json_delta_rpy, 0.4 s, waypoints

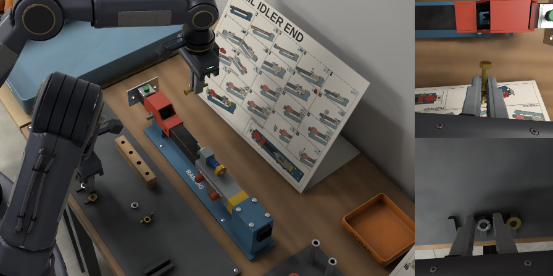R 302 43 18, -2 0 -100, 1 -100 0, 23. L 607 52 139, -4 1 -100, 11 99 0, 7. Base. Camera 54 -800 1206, 36 52 -78, 82 -57 0

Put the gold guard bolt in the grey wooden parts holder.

{"right": {"position": {"x": -0.1, "y": 0.2, "z": 0.0}}, "left": {"position": {"x": -25.0, "y": 88.6, "z": 19.5}, "rotation": {"roll": 0.1, "pitch": 0.4, "yaw": -26.3}, "grip": 0.00}, "base": {"forward": 0.0, "left": -0.1, "turn_left": 0.0}}
